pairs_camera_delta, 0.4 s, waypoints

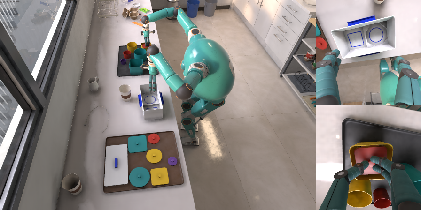R -106 -573 2007, 0 67 74, 30 71 -64, 5, tips 0 -7 144, 12 13 146, -12 17 146. L -27 -155 1419, 0 66 75, 10 -75 66, 126, tips 0 75 145, 12 -74 147, -12 -74 147. Base. Camera 2025, 0 -66 -75

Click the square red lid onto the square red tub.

R: position x=+0 y=+0 z=+0 grip=+4 thumb thumb_x=+0 thumb_y=-3 thumb_z=+0 index index_x=+0 index_y=+2 index_z=+0 middle middle_x=+0 middle_y=+3 middle_z=+0 | L: position x=+0 y=+0 z=+0 | base forward=+0 left=+0 turn_left=+0.0
